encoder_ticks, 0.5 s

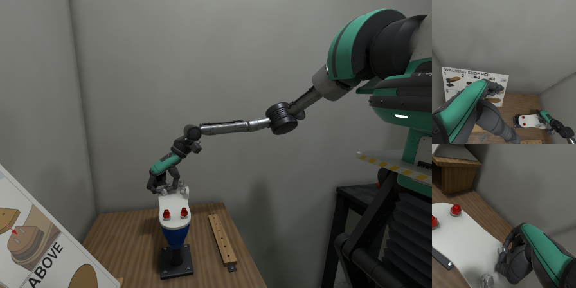R joints 20 47 -21 79 53 -50 -5, 531 -386 169, -1 0 -100, 99 17 -1, 4, tips 18 33 106, 18 61 108, 7 43 68, -10 40 60, -21 39 54. L joints 71 18 -25 100 57 -106 85, 498 30 646, -4 -73 -68, -93 -22 29, 96, tips 15 12 123, 21 -106 124, 4 -106 125, -13 -107 122, -28 -104 102. Torso joints 428. Base. Camera 514 261 494, -23 -94 -24, -97 23 2
2271,2581,1808,2942,2648,1480,1990,4,18,33,106,18,61,108,7,43,68,-10,40,60,-21,39,54,2852,2252,1764,3181,2694,847,3019,96,15,12,123,21,-106,124,4,-106,125,-13,-107,122,-28,-104,102,428,0,0,2048

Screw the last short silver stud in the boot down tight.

2278,2393,1849,2988,2058,1165,2783,0,18,38,103,19,53,104,7,44,63,-10,41,57,-21,40,51,2852,2252,1763,3181,2693,848,3019,96,15,12,123,21,-106,124,4,-106,125,-13,-107,122,-28,-104,102,428,0,0,2048
